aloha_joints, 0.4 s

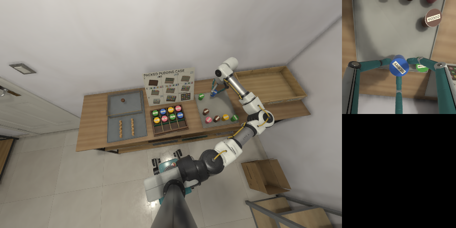R joints 84 78 -69 97 88 -101 -37, 522 -559 131, 0 -1 -100, 56 83 -1, 44, tips 0 -28 199, 25 14 199, -25 14 199. Torso joints 299. Base. Camera 99 -31 980, 37 -12 -92, -32 -95 -1
[1.462, 1.353, -1.198, 1.699, 1.538, -1.764, -0.644, 0.25, 0.000, -0.028, 0.199, 0.025, 0.014, 0.199, -0.025, 0.014, 0.199, 0.299, 0.000, 0.000, 0.000]

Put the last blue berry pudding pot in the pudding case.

[1.482, 1.362, -1.227, 2.024, 1.611, -1.749, -0.492, 0.16, 0.000, -0.023, 0.198, 0.017, 0.010, 0.197, -0.017, 0.010, 0.197, 0.300, 0.000, 0.000, 0.000]
